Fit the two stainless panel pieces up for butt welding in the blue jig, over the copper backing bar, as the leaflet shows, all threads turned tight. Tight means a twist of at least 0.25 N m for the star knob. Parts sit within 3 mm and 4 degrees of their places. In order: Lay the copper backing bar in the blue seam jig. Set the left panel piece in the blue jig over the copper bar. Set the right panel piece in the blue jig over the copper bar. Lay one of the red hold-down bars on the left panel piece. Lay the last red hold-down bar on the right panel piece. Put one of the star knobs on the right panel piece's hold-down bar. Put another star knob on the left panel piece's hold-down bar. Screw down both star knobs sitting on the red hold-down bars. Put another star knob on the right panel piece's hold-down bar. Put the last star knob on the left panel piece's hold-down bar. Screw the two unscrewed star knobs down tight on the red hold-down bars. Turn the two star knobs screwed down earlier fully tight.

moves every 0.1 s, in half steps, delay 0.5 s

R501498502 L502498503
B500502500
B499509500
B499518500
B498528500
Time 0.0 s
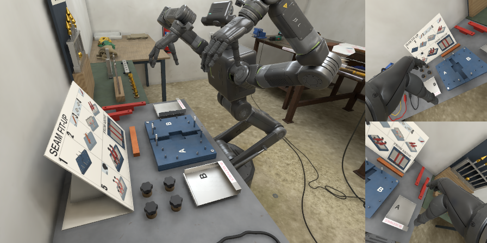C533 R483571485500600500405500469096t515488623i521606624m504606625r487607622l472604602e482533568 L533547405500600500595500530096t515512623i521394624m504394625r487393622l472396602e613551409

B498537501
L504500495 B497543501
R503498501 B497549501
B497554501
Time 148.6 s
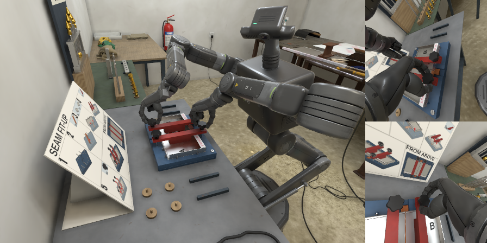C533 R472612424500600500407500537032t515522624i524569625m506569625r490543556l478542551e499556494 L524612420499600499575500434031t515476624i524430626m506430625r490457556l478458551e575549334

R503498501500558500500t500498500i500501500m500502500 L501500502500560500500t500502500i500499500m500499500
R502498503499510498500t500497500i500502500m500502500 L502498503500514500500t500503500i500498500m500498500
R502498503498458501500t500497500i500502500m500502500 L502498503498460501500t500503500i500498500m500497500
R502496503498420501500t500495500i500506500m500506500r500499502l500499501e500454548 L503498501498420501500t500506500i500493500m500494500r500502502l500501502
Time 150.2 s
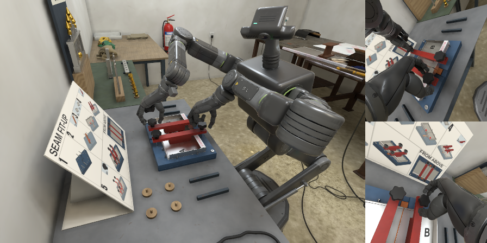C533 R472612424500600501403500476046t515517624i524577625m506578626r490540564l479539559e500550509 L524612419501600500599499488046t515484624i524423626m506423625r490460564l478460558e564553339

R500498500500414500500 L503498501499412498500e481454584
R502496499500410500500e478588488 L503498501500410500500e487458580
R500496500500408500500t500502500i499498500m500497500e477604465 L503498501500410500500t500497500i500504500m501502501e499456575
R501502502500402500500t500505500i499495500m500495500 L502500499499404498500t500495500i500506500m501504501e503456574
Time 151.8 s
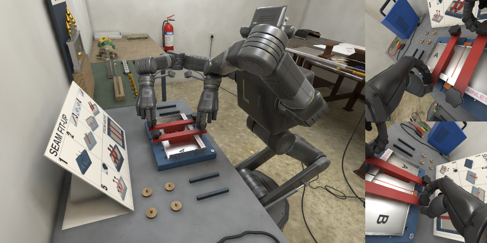C533 R472612425500600500490500400031t514525624i524570625m506570625r490540564l479539558e495574522 L524612420500600500543500590031t517476624i524431625m507430625r490460563l479460557e553529375

R502498499500602500500l500500498e501464435 L503498498500600500500t498486497i499508498m500506498r500499497l500500498
R502498499500602500500t501510498m500494498r500501497l500501498 L503498498500602500500t498488497i499507498l500499498
R502496499500602500500t501510498i499494499m500495498l500501498e506468410 L504498499501602502500t498490498i499506499m500505499r500499498l500499498
R502496499500594500500t501509498i499495499r499501498 L502498499503594501500t498491498r500499498
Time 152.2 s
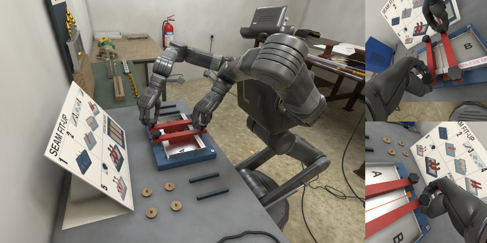C533 R472612425500600500431500427030t515524624i524570625m506569625r491540561l479540555e497563521 L523612420501600500590500544030t516476624i524431625m506431625r490460560l479460555e559533359

R503498501500586500500i499496499m500496499r499501499l500501499 L502498499502586499500l500499499
R503498501500584500500t502509498l500501499 L502498499502582499500t498492498r500499499l500499499
R503498501500582500500r500502499 L500498500500580500500t498493498m500505498r500498499
R503498501500578500500e517496427 L500498500500578500500e482578480
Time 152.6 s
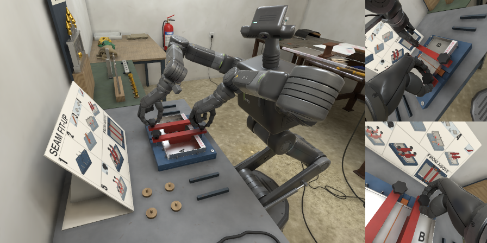C533 R472612425500600500400500492031t515523624i524569625m506568625r491541558l479540552e498556506 L524612420500600499596500473030t515476624i524431625m506430625r490459558l478460552e570545339

R503498501500582500500t501504499i500498499m500498499r500501500e531474423 L501498502502584499500t499496499i500503499m500503499r499500500e462608489
R502496499500594500500t500499500i500499500m500499500r500499500e535484418 L502498499502594499500t500499500i500499500m500500501r500501500e447616506
R502496499500586500500t500499500i500501500m500501500e517522434 L502498499502586499500t500501500i500498500m500499500
R501498502499548498500t500498500i500501500m500501500r500499500 L501498502502550499500i500498500m500498500r500501500
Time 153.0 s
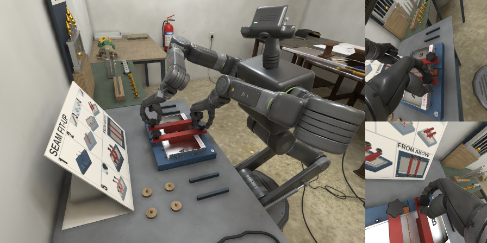C533 R472612424500600500414500551031t514523624i524569625m506569625r490542556l478542551e499556490 L524612420500600499564499423031t515476624i524431626m506430625r490458556l478458551e574556332

Rt500497500i500502500m500501499 Lt500502500i500499500m500498500
Rt500497500i500503500m500502499 L504496502499502498500t500503500i500498500m500497500
Rt501495500i500506500m500507499r500499502l500499501 Lt500506500i500494500m500495500r500502502l500501501
R501500502500500500500m500506500r500499506l500498505 Lr500501506l501502505
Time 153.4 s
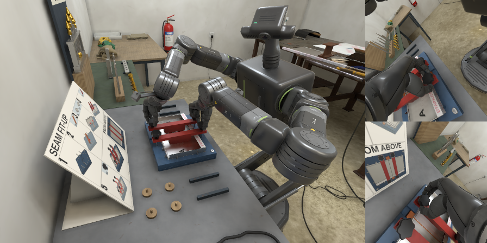C533 R472612424499600500460499592034t514522624i524570625m506571626r490542556l478542551e505555475 L524612419499600500508500400033t515477624i524429626m506428626r490458556l478458551e565575332

Rm500504500r500499505l500499504 Li499497500r500501505l501501504
Rl500499503 Ll501502504
Rr500500502l501498503 L500498507r500499504l500501504
R502496503r500500502l501499503 L500498507l500501504
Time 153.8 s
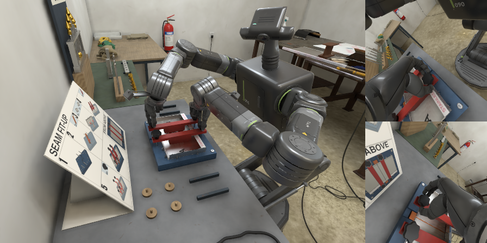C533 R472612424500600500466500594040t514519624i524574625m506574625r490541557l478541551e504556474 L524612419500600500500500400040t515480624i524426626m506425626r490459556l478459551e564576333

Rr500500502 Lr500499503
Rr500500502l500500502 Lr500500502
Rr500500502
Rr500500502l500500501
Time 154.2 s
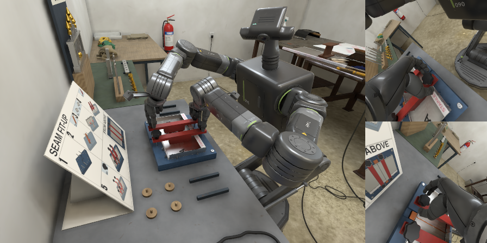C533 R472612424500600500466500594047t515516624i524577625m506578625r490540562l478539556e504556474 L524612420500600500500500400046t515484624i523423626m506423626r490460562l479461557e563576333

R501498502500474500500e504478514 L501498502500476500500
R502498503500436500500 L501498502498436501500
R503496505498412501500e494460561 L502496503498412501500e545452478
R503498505498410501500 L503496505501408502500
R501498502500412500500 L501496504501412502500
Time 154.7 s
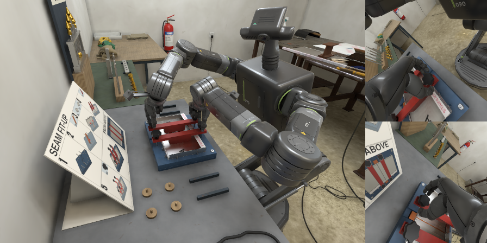C533 R472612424500600500466500594047t515516624i524577625m506578625r490540565l478538559e504556474 L523612420500600500500500400046t515484624i523423626m506423626r490459566l478461559e563576333

R500500500500414500500 L499498503500412500500
R499498503500414500500 L498498501500412500500e484444527
R501496504500412500500 L501498502500410500500
R502496503500404500500 L502498503500404500500e453438557
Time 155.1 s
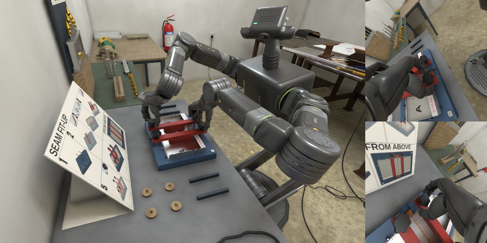C533 R472612424500600500422500562047t515516624i524577625m506578625r490540566l479539559e504549486 L524612420500600499552500415046t515484624i523423626m506423626r490459566l478461559e570568330

R502498503500400500500 L501498504500398500500
R501498502497400499500 L499496503500398500500
R501498502499400498500e494540571 L501498502500398500500e438452595
R501498502500406500500 L501498502500404500500
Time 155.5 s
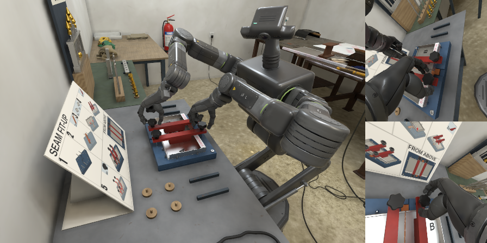C533 R472612424500600500400500503047t515516624i524577625m506578625r490540566l479539559e501549502 L523612420500600499592500462046t515484624i523423626m506423626r490459566l478461559e568557335

R500498500498412501500 L503498501499410498500
R500500500499416498500 L503498501499414498500e473460584
R500498500500412500500e483572499 L503498501499412498500e486450585
R503496501500410500500e479594478 L503496501500410500500e496452579
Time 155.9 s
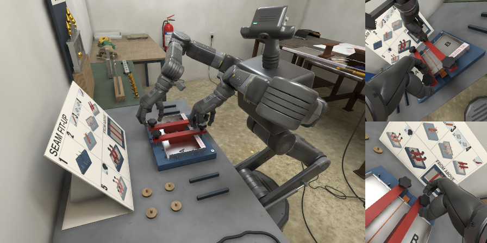C533 R472612424500600501423501436047t515516624i524577625m506578625r490540566l479539559e499556519 L523612420500600500594500533046t515484624i523423626m506423626r490459566l478461559e555546351

R503500501500406500500t500505500i500495500m500496500e479592454 L503500501500406500500t500495501i500507500m500505500e500460574
R500500500500398500500 L502498499500400500500e507458577
R502498499498410501500i500495500m500496500 L502496499500412500500t500495500i500507499m500505499e508468559
R505496497498446501500t500503500i500495500m500496500 L504496499500448500500t500495500m500505500
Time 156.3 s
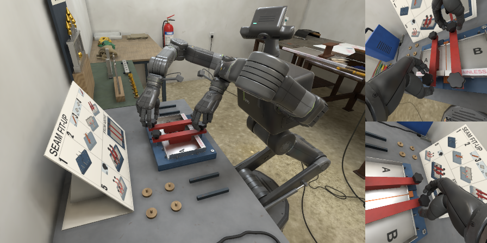C533 R472612424500600500477500403047t515516624i524577625m506578625r490540566l479539559e497567523 L523612420500600500555500583046t515484624i523423626m506423626r490459566l478461559e549538369

R503498498501498502500t500503500m500496500 L504500499500500500500t500496499i500504499m500502499
R502498499501556502500t500503500m500496500 L504498499500556500500t501488497i499508498m500506498r500500498l501499498
R501498502501592502500t500502500m500499500e510478570 L503498501500592500500t501481495i499511498m500509497r500500497
R504496502500598500500t501513497i499493498m500495498r500500498l500501499 L503498501500598500500l501499497e515504445
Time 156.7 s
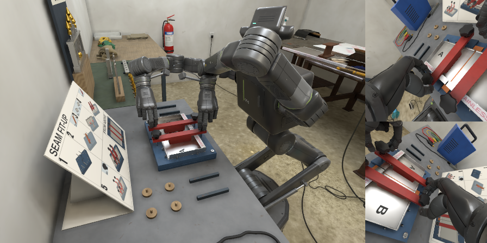C533 R472612425501600499543499410038t515520624i524572625m506574625r490540566l479539559e494580511 L523612420500600500490500599036t515479625i524429626m506427625r490459566l478461559e550529384

R503496501498594501500t502523494i498488497m499490496r500500497l501500497e512454545 L503498501500594500500i499511498m500509498r500500497
R499498498498592501500t502522494i498487497m499488496l501501497 L502498499502592499500t500484496m500508498r500500497l500500498
R500496500498590501500i498487497r500500497e508450502 L502498499500590500500t500486496i499509498m500507498l500500498
R500498500500592500500t502519495r500500497l501501498e507444481 L502498499501592502500t500487497i499508498m500506498r500500497l500500498
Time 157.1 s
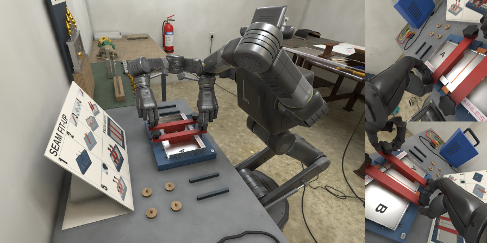C533 R472612425500600500516500401033t515522624i524570626m506571625r490540566l479539559e494578518 L523612420500600500519500598030t516476624i524431625m506430625r490459564l479461558e552528381

R500498500500598500500t501514497i498491498m500493498l500500498 L503498501500596500500t499489498i499507499m500504499l500499498
R500498500500602500500t501509499i498493499m500495499r500500497l500500498 L502498499500600500500t500490498i499506499r500499497l500499498e548546397
R500498500500604500500t500508499i499494499m500496499l500500498 L502498499500602500500t499491498m500503499l500499498
R501498502500604500500t500507499r500501497l500501498e503470412 L502498499500602500500t500492498i499504498m500502499r500499498l500499498e558560405
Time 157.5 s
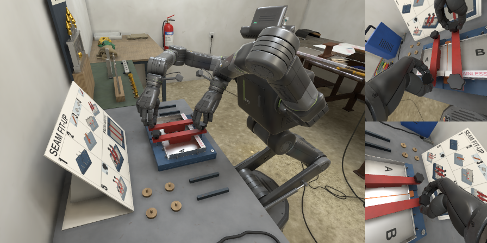C533 R472612425500600500451500413029t515525624i524569625m506570625r490540563l479540556e497569523 L523612420500600500576500565030t516476624i524432625m506430625r490459561l479460555e557531367

R501498502500596500500t500506499i499495499m500497500l500501498 L502498499500594500500t499493499i499504499
R502498503500586500500t500505499i499496499m501498500 L500498500502586499500r499499499
R502498503500580500500t500504499i499497499r499501499e508496421 L500498500502580499500t499489498i499506499m500504499
R502498503500578500500t500503499m500498499r499501501l500500501 L498498501502578499500t499488497i499507498
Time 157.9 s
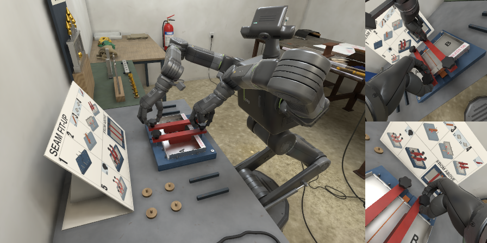C533 R472612424500600500406500467031t515524624i524569626m506570625r491540559l479540554e497559512 L523612420500600499600500498031t516477624i524432626m506430625r490459558l479459552e566539346

R502498503500578500500e516492425 L499498503500578500500i499508498m500505499r500499499e488568477
R502500503502580499500i499497499m500499499r500500501e526478426 L499498503500580500500t499491498i500506499m500503499e470592484
R502498503502588499500t500501500i500499500m500499500e534474421 L498498501502588499500t500497500i500501500m500501500r500500499e451612498
R502498503500594500500t500499500i500501500m500501500r500500499l500500499 L498498501501594497500t500501500i500499500m500499500r500501500e440604515
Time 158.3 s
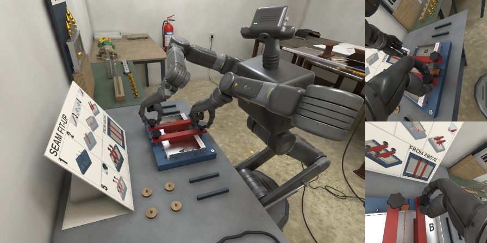C533 R472612424500600499405500531032t515523624i524569626m507570626r490541557l479541552e498557496 L524612420500600500579500438031t516477624i524431626m506430625r490458556l478458551e574550334

R504498502500568500500i500501500m500501500e509526449 L499498503501568497500t499501500i499498500m500498500
R502498503500528500500t500498500i500502500m500502500r500500499 Lt498502500i499499500m500498500
R501496502498472501500t500497500i500502500m500503500e503474512 L505498504499476498500t499502500i500498500m500497500
R503496501498428501500t500494500i500507500m500506500r500499501l501500501e506448539 L505498504500430500500t500505500i500494500m500494500r500500502l500501501
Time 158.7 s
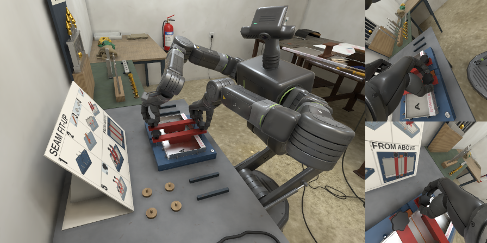C533 R472612424500600500440500580032t515523624i525569626m506571625r490542558l478541553e503553480 L523612420499600499530500405031t517477624i524431626m506430625r490457556l478458551e569568331

R504496502500408500500t500495500i499506500r500499504l501499504 L504496502500408500500t500505500m500495500r500500504
R503500505500408500500t500497500 L502496503502408499500t499504500r500501503l501502505
R498498504500412500500l500499502 L499498503502412499500r500501506l501501503
R499498503500412500500r500500502l500500502 L499500503500412500500r500500504l501502504e499452513
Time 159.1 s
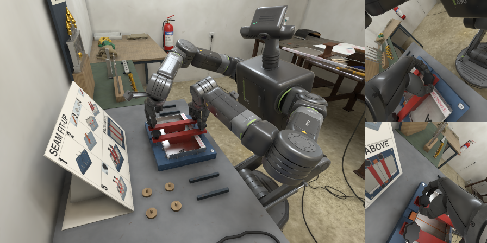C533 R472613424500600500458500591037t515521624i525572626m506573625r490542557l478541552e505554476 L523613420500600499508499400036t516479625i523428626m507428625r490458556l478458551e565574333

R501498502498412501500r500500502 L502498503500412500500r500500504l501501503e482442528
R502496503498412501500r500500502 L502496503500410500500
R502498503500406500500r500500502l500500502 L499498503500404500500r500500502l500500502
R499498503500402500500r500500502e490528588 L498496504500398500500r500500502e435440580
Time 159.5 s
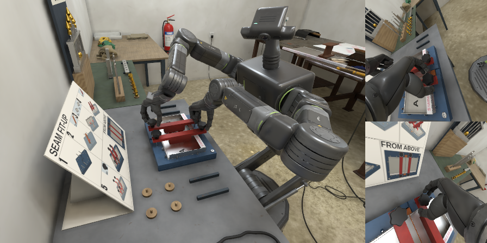C533 R472612424500600500411500546047t515516624i524577626m506578625r490541561l479540556e503547490 L523612420500600500567500426046t515484625i524423626m507423625r490459561l479460555e571566330

R499500503500400500500r500500502 L499498503500398500500l500500501
R501498502500404500500r500500502l501500501 L502498503498402501500r500501501l500499501
R501498502499408498500 L503498501497406499500
R500498500499412498500l501499501e491546534 L503498501499410498500e464456588
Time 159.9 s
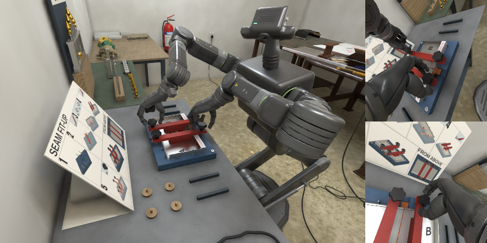C533 R472612424500600500402500482047t515516624i524578626m506578625r490541563l478540557e501549507 L524613420500600500598500482046t515484625i524423626m507423625r490459565l479462558e564555338

R500498500498414501500 L503498501499414498500e478454584
R502496499498414501500e482578498 L503498501500412500500e485460576
R502498499500410500500e476604478 L503498501500410500500e491462575
R501502502502406499500t500505500i500494500m500495500e478592452 L502498499500406500500t500495500i500506500m500505501e503454574
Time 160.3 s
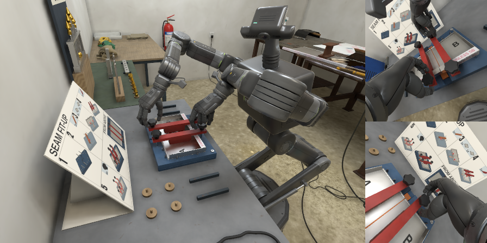C533 R472612424500600501436500423047t515516624i524578626m506578625r490541566l479540559e499557521 L523612420499600500586500550046t515484625i524423626m507423625r490460566l479461559e552546357

R503500501500398500500 L502498499500398500500e506458572
R504496499498412501500i500494500m500495500 L503496501500414500500t500495500i500506500m500505500e505472556
R505496497498450501500t500504500i500495500m500495500 L503498501500454500500t500495500i500505500m500505500
R503500498501484502500m500496500 L504498499502486499500t500495500i500502500m500502500
